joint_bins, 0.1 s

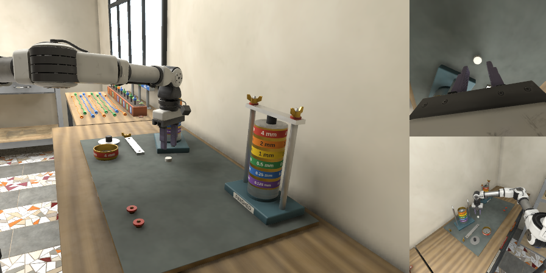R joints 45 98 -97 94 -82 83 -87, 784 13 936, 0 0 -100, -71 -70 0, 40. Torso joints 674. Base. Camera 698 -916 1264, 21 93 -30, 98 -20 5

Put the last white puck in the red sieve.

128 127 127 128 127 127 128 93 128 128 128 128
